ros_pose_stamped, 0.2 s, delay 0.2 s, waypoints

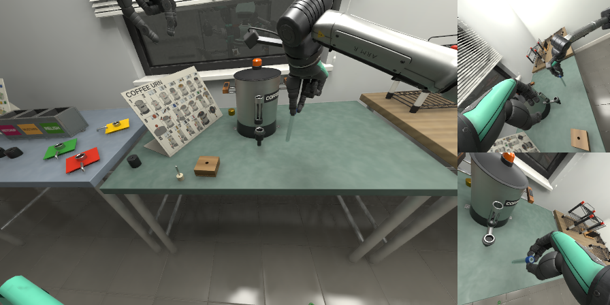R 657 18 978, -1 0 -100, 96 -26 -1, 8, tips 15 34 125, 24 59 125, 6 55 125, -10 43 56, -22 42 51. L 559 304 1173, 17 -20 -96, -61 74 -26, 20, tips 15 -30 124, 24 -64 126, 7 -64 125, -10 -40 66, -21 -39 59. Base. Head 20 24. Camera 208 32 1181, 71 31 -63, 33 -94 -9
right_pose: {position: {x: 0.6568, y: 0.0183, z: 0.9779}, orientation: {x: -0.795, y: -0.607, z: 0.005, w: 0.002}}
right_gripper: {position: 0.0084}
right_thumb: {thumb_x: 0.0145, thumb_y: 0.0336, thumb_z: 0.1246}
right_index: {index_x: 0.0238, index_y: 0.0589, index_z: 0.1252}
right_middle: {middle_x: 0.0056, middle_y: 0.0550, middle_z: 0.1252}
right_ring: {ring_x: -0.0100, ring_y: 0.0429, ring_z: 0.0560}
right_little: {little_x: -0.0221, little_y: 0.0422, little_z: 0.0510}
left_pose: {position: {x: 0.5585, y: 0.3045, z: 1.1734}, orientation: {x: -0.336, y: 0.933, z: -0.124, w: 0.049}}
left_gripper: {position: 0.0196}
left_thumb: {thumb_x: 0.0147, thumb_y: -0.0296, thumb_z: 0.1241}
left_index: {index_x: 0.0237, index_y: -0.0641, index_z: 0.1257}
left_middle: {middle_x: 0.0067, middle_y: -0.0643, middle_z: 0.1254}
left_ring: {ring_x: -0.0100, ring_y: -0.0399, ring_z: 0.0660}
left_little: {little_x: -0.0213, little_y: -0.0394, little_z: 0.0591}
base: {forward: 0.0000, left: 0.0000, turn_left: 0.000}
head: {pan: 0.349, tilt: 0.424}

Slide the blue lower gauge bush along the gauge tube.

right_pose: {position: {x: 0.6568, y: 0.0184, z: 0.9778}, orientation: {x: -0.795, y: -0.607, z: 0.004, w: 0.001}}
right_gripper: {position: 0.0000}
right_thumb: {thumb_x: 0.0178, thumb_y: 0.0470, thumb_z: 0.1209}
right_index: {index_x: 0.0214, index_y: 0.0470, index_z: 0.1205}
right_middle: {middle_x: 0.0055, middle_y: 0.0529, middle_z: 0.1243}
right_ring: {ring_x: -0.0101, ring_y: 0.0431, ring_z: 0.0559}
right_little: {little_x: -0.0217, little_y: 0.0422, little_z: 0.0511}
left_pose: {position: {x: 0.5587, y: 0.3048, z: 1.1738}, orientation: {x: -0.336, y: 0.933, z: -0.124, w: 0.049}}
left_gripper: {position: 0.0197}
left_thumb: {thumb_x: 0.0146, thumb_y: -0.0297, thumb_z: 0.1241}
left_index: {index_x: 0.0242, index_y: -0.0643, index_z: 0.1253}
left_middle: {middle_x: 0.0067, middle_y: -0.0650, middle_z: 0.1255}
left_ring: {ring_x: -0.0101, ring_y: -0.0398, ring_z: 0.0660}
left_little: {little_x: -0.0217, little_y: -0.0394, little_z: 0.0584}
base: {forward: -0.0153, left: -0.0612, turn_left: 0.244}
head: {pan: 0.345, tilt: 0.426}
